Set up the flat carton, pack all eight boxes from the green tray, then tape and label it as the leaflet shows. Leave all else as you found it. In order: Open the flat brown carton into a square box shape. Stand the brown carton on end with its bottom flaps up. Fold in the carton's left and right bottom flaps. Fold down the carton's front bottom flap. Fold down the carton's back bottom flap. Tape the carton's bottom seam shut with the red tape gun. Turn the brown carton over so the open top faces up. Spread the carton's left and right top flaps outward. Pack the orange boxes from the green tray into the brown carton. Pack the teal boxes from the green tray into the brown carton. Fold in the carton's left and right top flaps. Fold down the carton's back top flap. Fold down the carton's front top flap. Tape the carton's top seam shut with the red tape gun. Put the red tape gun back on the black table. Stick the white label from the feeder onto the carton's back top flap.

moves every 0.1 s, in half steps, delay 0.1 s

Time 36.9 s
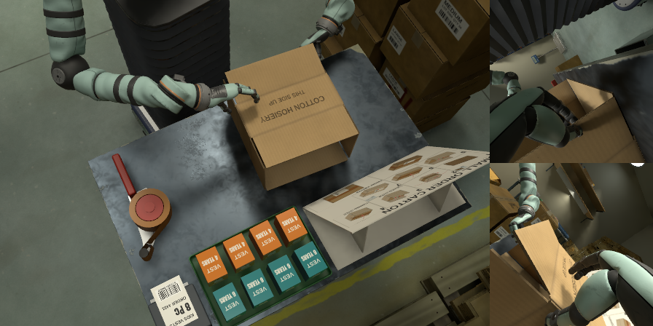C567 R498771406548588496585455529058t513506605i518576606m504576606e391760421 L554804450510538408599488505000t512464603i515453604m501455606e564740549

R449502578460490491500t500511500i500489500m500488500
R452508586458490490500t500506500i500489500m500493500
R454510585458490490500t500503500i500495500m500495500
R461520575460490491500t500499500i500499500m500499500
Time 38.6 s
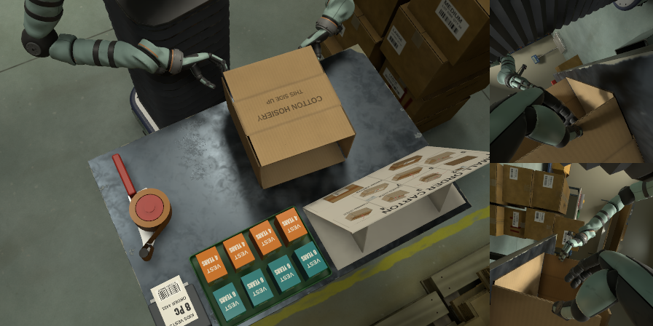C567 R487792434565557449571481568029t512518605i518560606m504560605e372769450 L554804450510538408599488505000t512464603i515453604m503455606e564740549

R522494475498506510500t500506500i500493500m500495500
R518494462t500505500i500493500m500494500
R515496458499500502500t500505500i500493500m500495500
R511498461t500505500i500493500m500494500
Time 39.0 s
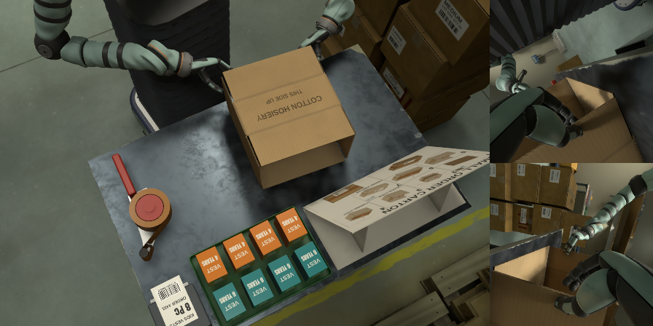C567 R492792427561559447573485567014t513525605i518551606m504553606e378771447 L554804450510538408599488505000t512464603i515453604m503455606e564740549

R505498476t500500499i500493500m500494500
R502496492t500499500i500493500m500494500
R500496500t500498500i500494499m500494500
Rm500494499 Lt503474486m501516490
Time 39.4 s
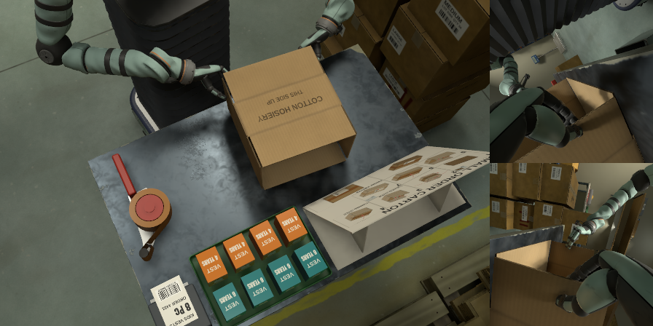C567 R493792423561559447573485567007t513526605i518544606m504546606e379770444 L554804450510538408599488505000t512464603i515453604m503455606e564740549

Rt500504499i500496499m500499499
Rt501511497i500497499m500499499
Rt501516495i499495497m500499498
Ri499494498
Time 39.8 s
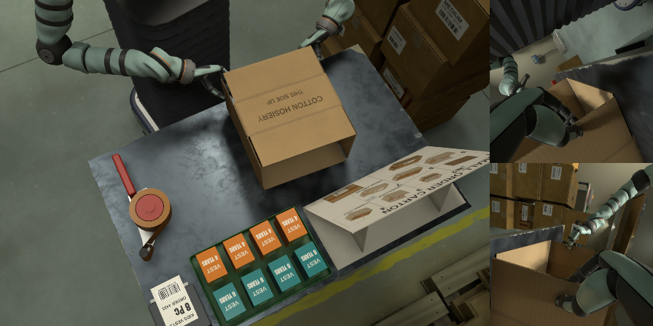C567 R493792423560559446573485566002t513528604i518542605m504544604e379770444 L554804450510538408599488505000t512464603i515453604m504456605e564740549

Ri499492497m500498499
Rt501511497
Ri500490496
hold
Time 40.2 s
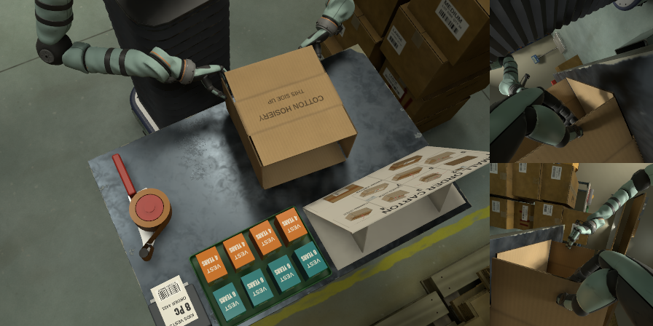C567 R493792423560559446573485566001t513528604i519541605m504542603e379770444 L554804450510538408599488505000t512464603i515453604m504456605e564740549

hold
Ri498493497
R497496501
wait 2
R495472496506502501500e501496489 L500470491510502502500
R493446490514506504500e504496482 L499440482517506506500
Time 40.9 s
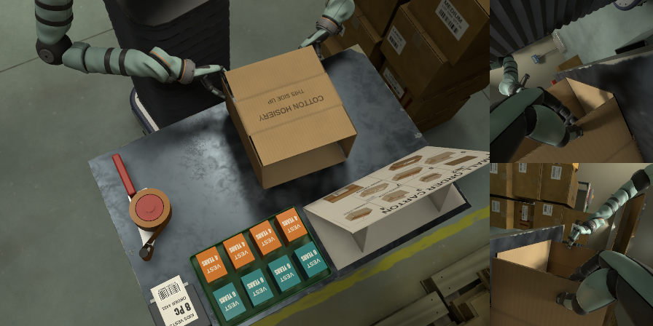C567 R493791423560559447574485566000t513529604i518542605m504542603e379770444 L554804450509539409599488505000t512464603i515453603m504456605e564740549

R492426483519510507500e513494477 L496418474524506509500
R490414478523512508500e520492465 L494406469530504512500
R487410472524512511500 L487402470534500513500
R484414468523514513500 L480406471535496516500
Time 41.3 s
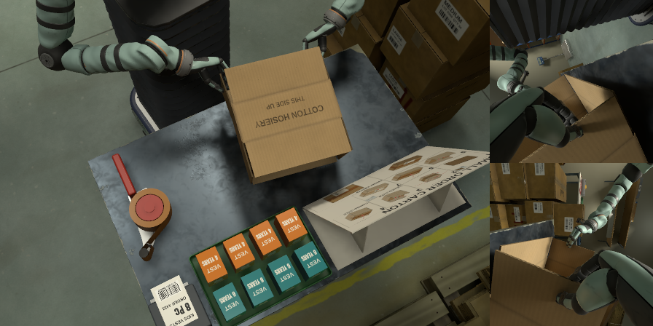C567 R491775419552571452580480557000t514529604i518542605m504542603e381769439 L554787445503557418600495501000t512464603i515454603m504456606e572723542

R482420467523514513500 L478410470535494514500
R481426465523512513500 L477414469536494512500
R479434464523512513500 L476422467536492512500
R477442463524512515500 L473430463538492513500
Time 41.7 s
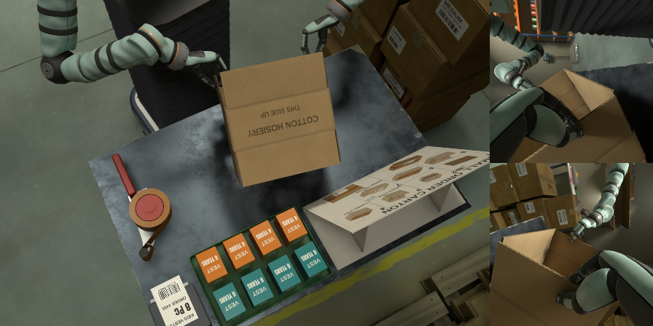C567 R487759412540583461587480545000t514529604i518542605m504542604e387763426 L549769438500577436600504506000t512465604i515454603m504456606e576704532

R478450461524512515500 L473436463537494510500i501513493m501516489
R476458461522512514500 L472444461538494509500
R475468462521510516500t499511496i499491496m500498499 L473454459539494507500
R475476462521508516500 L473460459537494506500
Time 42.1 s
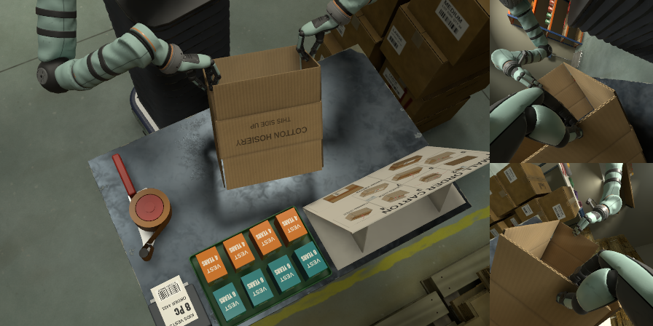C567 R481749402524594476593484532000t514530604i518542605m504542604e390752412 L543756429496594465599509514000t511465604i514455602m503456605e573690513

R474486461521508516500 L471468458537494506500
R472492461521506516500 L469478457538494504500
R471500462521506516500 L472486456537494501500
R471506462521504516500 L473492454537496501500
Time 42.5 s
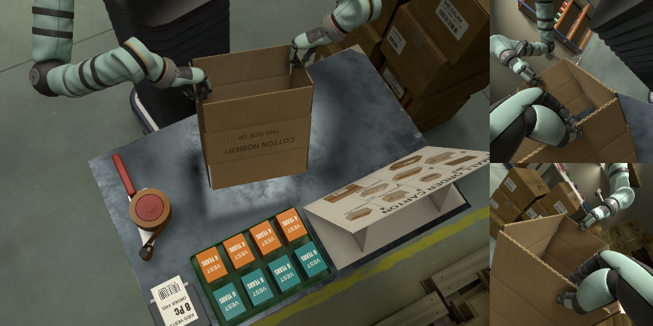C567 R476747395513599490596490526000t513530604i519541605m504542604e390747408 L537752422494599490598508519000t511465604i514455602m503455605e567687499

R471512462521504516500 L471496454538498500500
R472514465519502515500i498493497m500498499 L471502454536498499500
R476514471517502512500 L475502460531498499500
R481512478513502510500 L480502471524498500500
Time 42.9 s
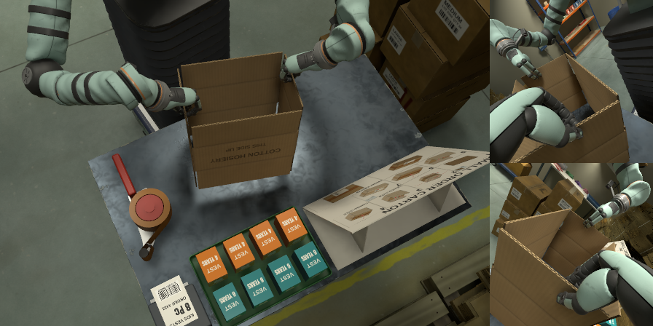C567 R469751386500600507597498523000t513530604i518541605m503542604e388741404 L531752411493598521597502522000t511466604i514456602m503455605e547692474

R489504491 L490498489512498499500t505472484i502512495
R497498501 L497496501
hold
hold
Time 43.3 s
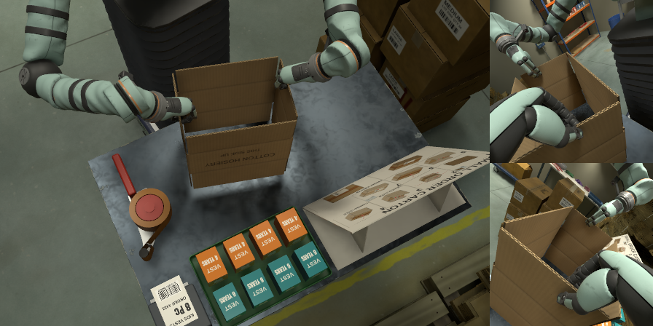C567 R467752384498599510597500522000t513530604i517541605m503542604e388740403 L529752409494596526597500523000t511466604i514456603m503456605e542695469

hold
R499498502500500500500
hold
R499498502m501497498 L499498506
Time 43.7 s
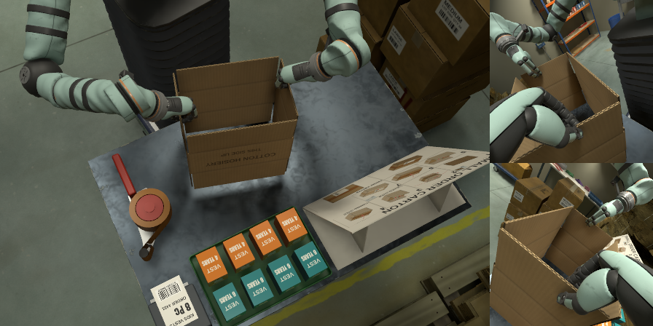C567 R467753384498599510597500522000t513530604i517541605m503542604e388740403 L529752409494596526597500523000t511466604i514456603m503456605e541695469

hold
hold
hold
hold
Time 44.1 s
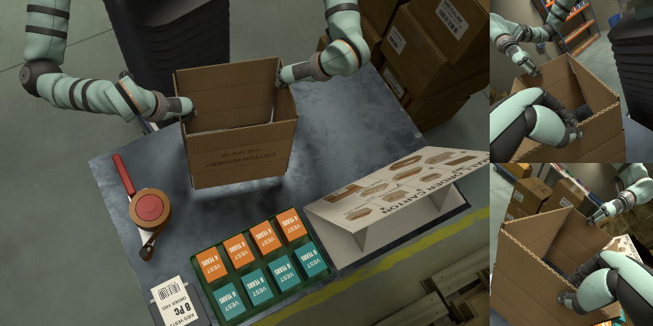C567 R467753384498599510597500522000t513530604i517541605m504542603e388740403 L529752409493596526597500523000t511466604i514456603m503456605e542695470

R500496515t501519492i499488495m500495497 L501496518
R501494527500502500500t503529485i498481490m500491495 L499494530502502501500
R503492537500504500500t503530484i498480489 L501492540
R504494539i497480489m500491495 L503494541500502500500t506471484m502515491
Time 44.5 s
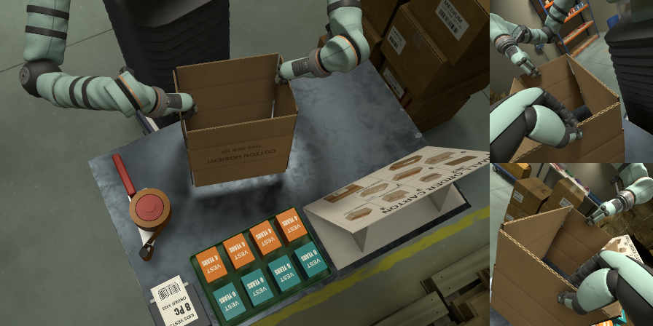C567 R467752388498599510598500521000t513531604i518541605m504541603e387741404 L529752412494596527598500522000t511466604i514456603m503456605e545692472

R504500524500502500500t503530484 L504498526
R505506503 L505502504500502500500
R507512481 L506506483m502514492
R506514468499500502500 L503508469501500498500
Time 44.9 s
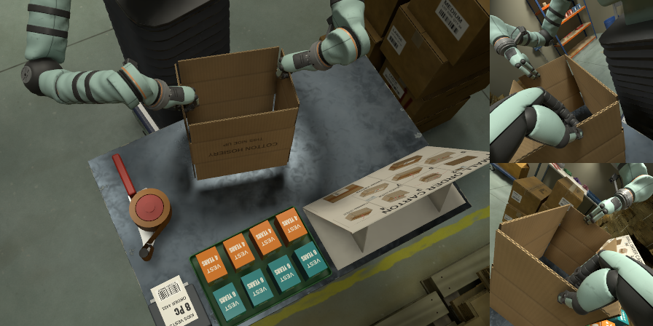C567 R469754390498599510598500520000t513531604i518540605m505541603e388742405 L531753415494596526598501520000t511466604i514456603m502456605e548692474

R508510473497500505500 L495506473497500492500
R509504484498500510500 L484504482491500487500m501516490
R512498499496500514500 L475502493484500482500
R515496507494500517500 L467500500481502478500
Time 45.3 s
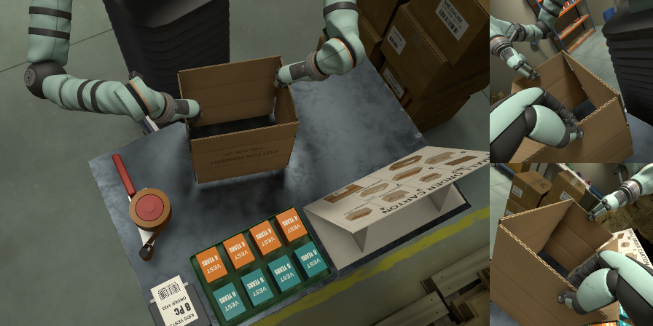C567 R470756385492599510598506519000t513531604i518540605m505541603e390740403 L529754409501597523598494520000t512466604i515456603m504456605e544693471

R519498507494500517500i497481490m499490494 L468500503480502477500
R522502506496500518500 L471502500480504477500m501514491
R523504506496500518500 L473504501481504480500
R523504506496500518500 L473506501481504480500e497470505
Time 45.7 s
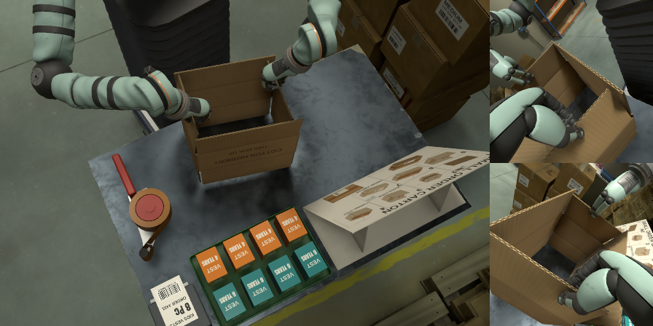C567 R474757386477597506596521519000t511530604i518539604m504541604e398734399 L522755408520598506596479520000t513466604i514456603m504457604e547683475

R523504508496500518500t505531483i498484491 L473508501481506478500e487468499
R523506508495500520500 L473510501482506476500
R524510509495500520500 L471510502482508476500
R524512509495500520500t507532484i498486493m501489493e541472488 L471512502485508475500t502470483
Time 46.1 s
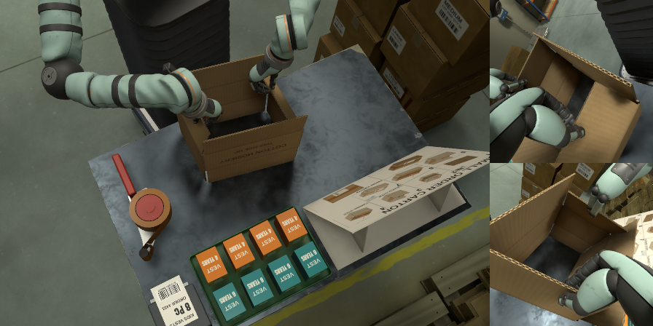C567 R478759386464593504592534518000t510529604i517538604m504541604e404730397 L518758408536593494592466519000t514466604i514455603m504457604e545677475

R524516509494500522500e547468489 L471516500489506475500
R524518509494500523500e551470495 L472520498492506474500t500471483i502513493
R523520508494500522500e549472498 L476520495496504474500
R517520506496500518500e541480501 L478518494498504479500t500471484i501512494m501514491
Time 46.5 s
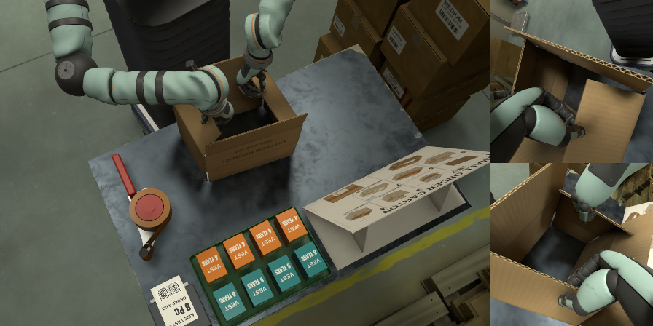C567 R483763388447585500584552516000t510529604i518538604m503541603e416722395 L513762407554583487584448518000t515465604i519455604m504456605e533671469

R510512502498500510500 L485510495499502488500i498507497m501515490
Rt508532483
Li500510495m502514491
hold
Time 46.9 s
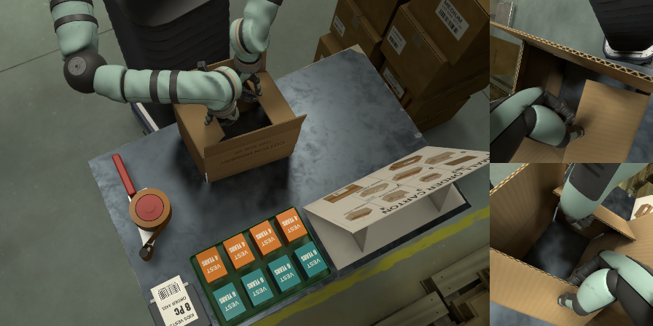C567 R484764388443582499581557515000t511529604i518538604m503541603e419720395 L512764407558580486581444517000t514465604i517454604m502456606e529671467

L497496501498502499500
R500502500503506499500 L498496504498506499500i499509496
R499502497503512499500 L497496507500512500500
R498502495501514498500 L498496508500514500500
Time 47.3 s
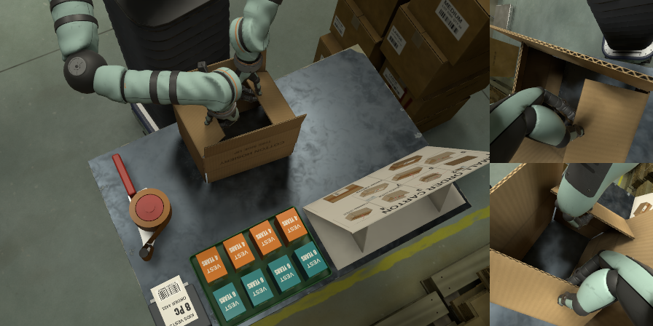C567 R484764387442582501581557513000t511529604i518538604m503541603e419720395 L512764407558580484581444515000t514465603i519453604m503455606e529671467

R498502495501512498500 L500498509500514500500t500473485
R499502497501508498500
Rt509532483i498486493m502488492
hold
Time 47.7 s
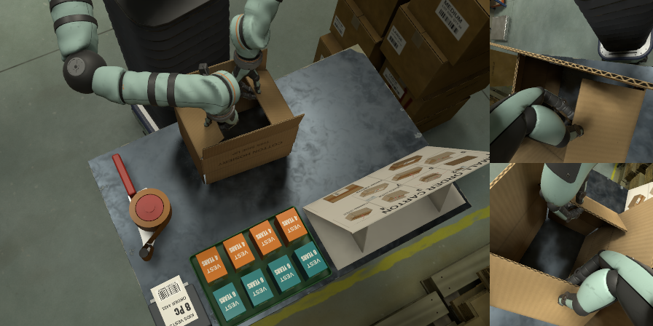C567 R484764386443582505582557508000t511529604i518538604m503542604e419721395 L511764408557580480582444509000t513464603i519453604m503455606e530670468

hold
R498502499500506500500 L503498503500506500500
R496502494500512500500 L503498508500512500500t501474486i498511495m502516490
R494502493501514498500 L504500511500514500500
R494502493499514497500 L505500509500514500500
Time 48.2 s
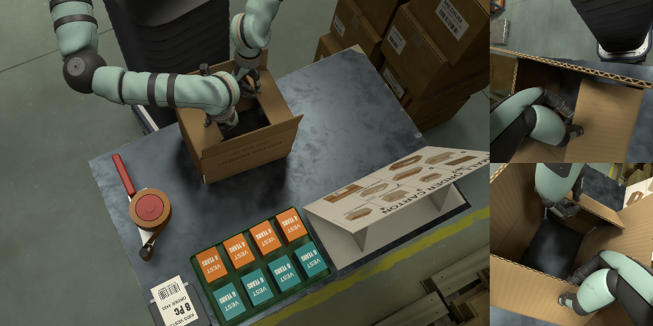C567 R484764385443582508582557503000t511530604i517539604m503542604e419721395 L511764409556580477583444504000t513464603i519453604m503455606e532670469

Lt501475486m502517489
R498504499500504500500 L504500502500504500500
hold
R497504501m502487491
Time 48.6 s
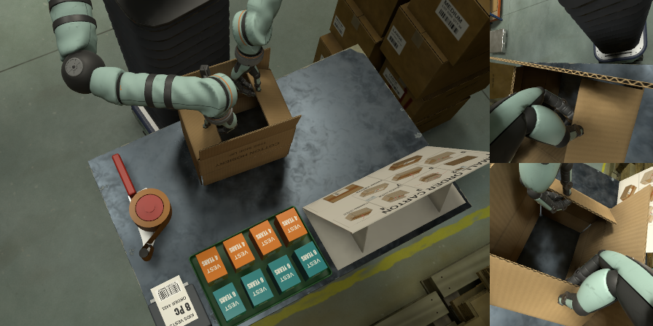C567 R483764385443582511582557499000t511530604i517539604m503542604e419721395 L511763410554580474583444500000t513464603i519452604m503455606e533670470

R497506501t507525489i499490495m501490493 L502502501t500481490i498509496m502513492
R500506500t503509497i500496498m501496498 Lt500493498i499503499m501505498
R504506502502500496500t500499500i500501500m500500501 L500504500500500500500t500501500i500499500m500499500
R507506503502496492500t500498500i500501500m499501500 L498506499506494507500t500501500i501499500m500499500
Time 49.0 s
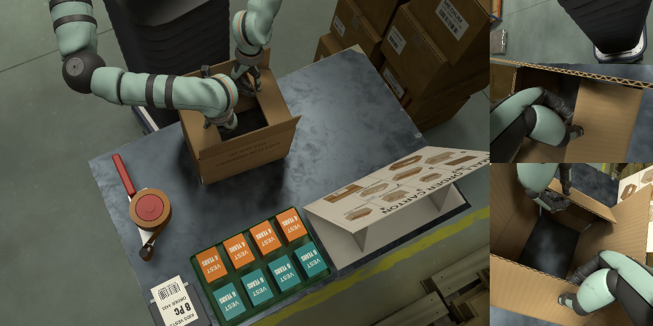C567 R483764385443582511582557499000t511530604i517539604m504542603e419721395 L511764410554580474583444500000t513464603i518452604m502455606e533670470

R509504504500492485500t500499500i500502501m500502500 L498504499510486516500t500501499i501498500m500498499
R512504508500490476500t500500499i500503501m499503500 L498504499511484525500t500501499i501497500m500498499
R514504508501490470500t500498499i500507500m499507500 L497504497510484531500t500505500i500494501m500493500
R514504508502490468500t501494499i500515500m499512501 L497504497510484535500t500512500i500488501m500487500
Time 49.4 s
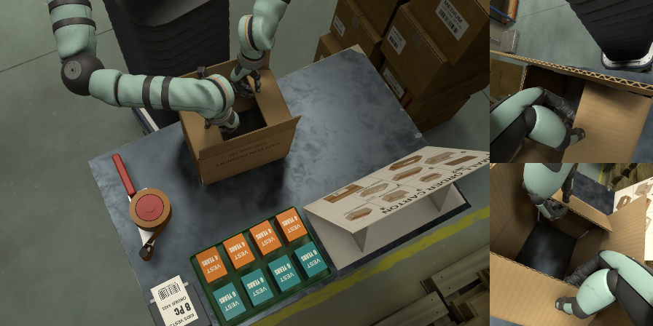C567 R486766385455589508589545504009t511522605i517542605m503545604e415727396 L510765410544588484590456504006t513469603i520449604m502452605e538677470

R516504509504490467500t502489499i500520500m500517501 L496506498510486535500t500518500i499485501m501486500
R515506511504488467500t503485499i500522500m501519501 L498506499510486535500t500518500i499490501
R516506509504488467500t504482499i500521500m501519501 L499506497509486537500t500514500i499496500
R513506510504490467500t504479498i500520500m501519500 L499506497507488536500t500508500i499501500
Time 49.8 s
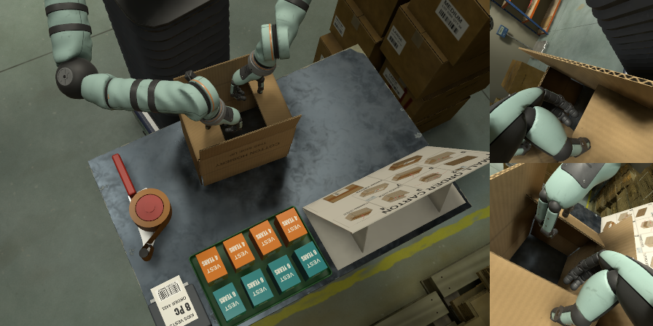C567 R490767386477597507597522513046t511505604i517563606m503564605e410735399 L508767409521598495597480512038t513488604i519435606m503438605e545688473

R509508509507490466500t504479496i500519500m500519500 L499506497507488536500t500503500
R504508506507490466500t504483495i500513499m500517499 L499506497507488536500t500499500
R504508506507490466500i500509499m500511500 L502508496505490537500t500497501
R504506506507490466500t501498499i500504499 L504508500500490538500t501495501
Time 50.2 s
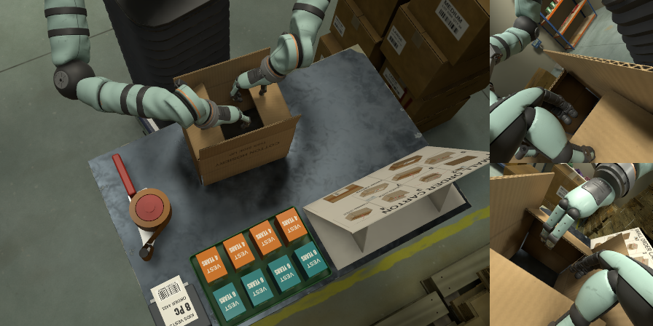C567 R493768387497599510598501520080t515482600i518585606m503584605e406741402 L506767408498600500598502520044t512493604i518437606m503437605e549696475

R502508505508490468500t500503501 L506508501496490533500t501493501
R504512506505490480500t498507503 L506508501495488526500t501492500
R506516507502490492500t497511505 L504510502496488518500t501491500
R506516507501490498500t497513506 L502512501499488513500t501492500
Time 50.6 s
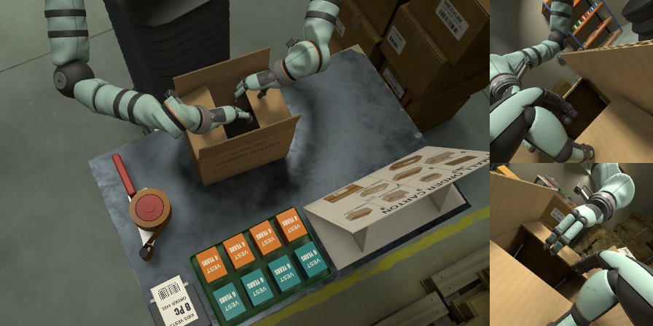C567 R494770389515598515594481528080t518477597i518589604m503590605e404747406 L507769408474596497592526528040t512489605i518437606m503437605e553707480

R506512505501490498500t498514506 L502510501497490512500t501493500
R508508506501494498500t498515505 L504508502497494512500
R508506506500498500500t498516505 L505502503497498512500
R508504506t497515504 L505500504496500514500
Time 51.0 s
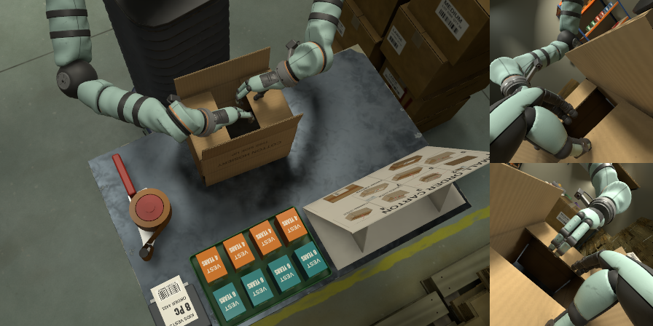C567 R496772389513598516593482533080t516487602i518589604m503590605e407746406 L507771407467594493588534533032t513482604i518437606m503437605e555711482

R508502506t497512503 L503500503494500513500
R508500506500500500500t498509502 L501500503495500511500t500501500
R506502505t498506501 L503500503498500510500
R506504505498500504500t499503500 Lt499503500
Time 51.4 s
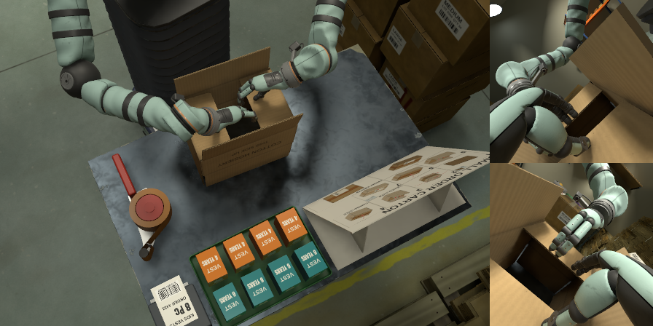C567 R497772390512598516593483534079t513497605i518589604m503590605e408746406 L507770407460591490586541531031t513481604i518437606m503437605e555714483

R509504504497500507500t499501500 L499502502498500504500
R511504505496500509500t500500499 Lt499504500
R510504507496500509500t500498499 Lt499504500
R508504506498500510500t500498499 L501502503
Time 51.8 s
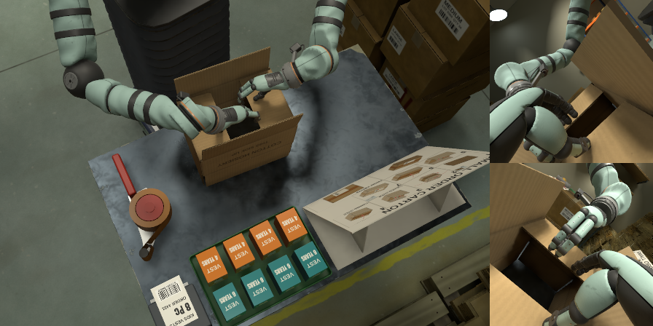C567 R499773391506599513593490534080t512497604i518589604m503590605e411744405 L507771407457590489584544531032t513482604i518437606m503437605e555716484

R508504506498500510500t501498499 Lt499505501
R506504505496500509500
R503504503496500509500t501499499
hold
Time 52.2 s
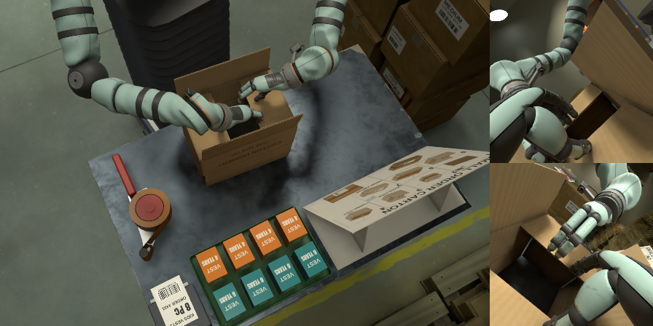C567 R501774391498599510594498534080t513494603i518589604m504589605e414741404 L507771407457590489584544531036t512486605i518437606m503437605e555716484

Rt501500500 Lt500499500
Lt500498500
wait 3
Rt502500500
hold
Rm499501500
hold
hold
R501500503 L500494504500498500500t500498500i500501500m500501500
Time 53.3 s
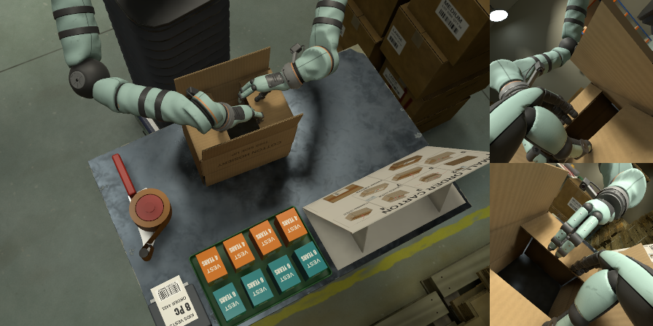C567 R501774391497599510594500534080t513493603i518589604m504589605e414741404 L507771407457590489584544531035t512485605i518437606m503437605e555716484

R505500504 L502472505503490499500t500495499i500503499
R508500506 L506450507503482497500t501489498i500507499m500504499
L503436512507472494500t500496499i500503499m500502499
L494432517509462495500t500502500i500500501m500501500
